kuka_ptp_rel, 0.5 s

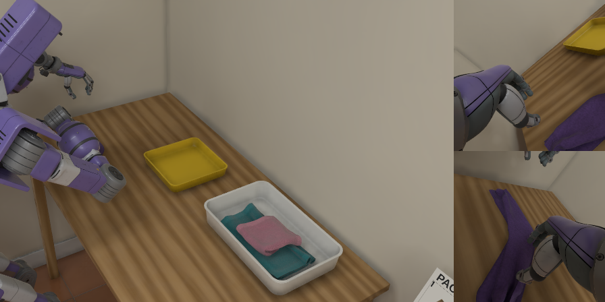R joints 74 7 -73 116 17 -97 59, 394 127 867, 0 0 -100, 90 43 0, 62, tips 15 8 124, 21 85 125, 4 86 126, -13 86 121. L joints 49 48 2 111 59 -79 -2, 533 313 973, 16 -6 -98, -92 34 -17, 41, tips 15 -19 124, 21 -74 126, 4 -75 125, -12 -75 122. Torso joints 409. Base. Camera -404 -1393 2022, 59 57 -57, 72 -69 5

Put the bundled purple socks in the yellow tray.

R: PTP_REL {A1 -1.41, A2 0.82, A3 -2.59, A4 -2.03, A5 -2.12, A6 3.64, A7 1.05}
R: GRIP(62.1)
L: PTP_REL {A1 0.13, A2 0.02, A3 -0.03, A4 0.02, A5 0.01, A6 -0.07, A7 0.05}
L: GRIP(40.9)
